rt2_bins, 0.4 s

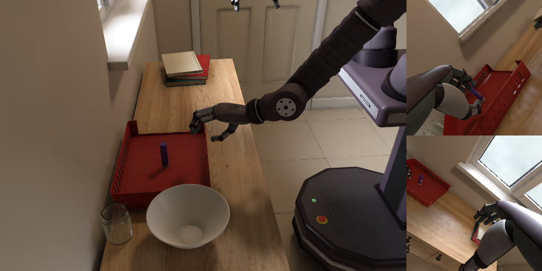R 528 -80 357, 0 0 -100, 100 0 0, 114, tips 15 -24 137, 21 109 141, 4 109 141, -13 110 136, -28 111 118. L 702 315 108, 43 -11 -89, -80 41 -44, 39, tips 17 -44 137, 21 -98 141, 4 -98 141, -12 -98 136, -28 -101 121. Camera 746 1143 694, -1 -82 -57, -100 4 -3

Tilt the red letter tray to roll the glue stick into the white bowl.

0 128 128 128 128 128 128 0 128 128 128 128 128 128 128 128 128 128 128 128 128 128 128 128 128 129 128 128 128 182 129 125 127 128 128 128 128 128 128 128 128 128 128 128 128
